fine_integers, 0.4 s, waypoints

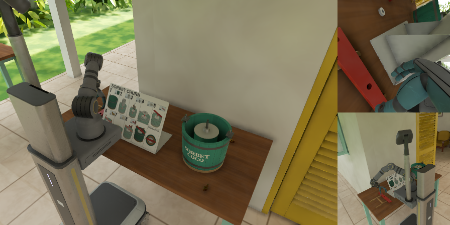R 335 241 809, -38 8 -92, -2 -100 -8, 61, tips 12 2 105, 18 76 106, 3 76 105. Base. Camera -534 -837 1700, 69 43 -59, 53 -85 1
33526,24126,80877,-30052,68,5933,6091,1242,243,10470,1815,7613,10553,343,7576,10516,0,0,0

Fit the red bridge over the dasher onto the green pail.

33556,24088,78315,-30010,66,5885,6089,1226,256,10471,1812,7632,10552,348,7564,10511,-1,-11,-1
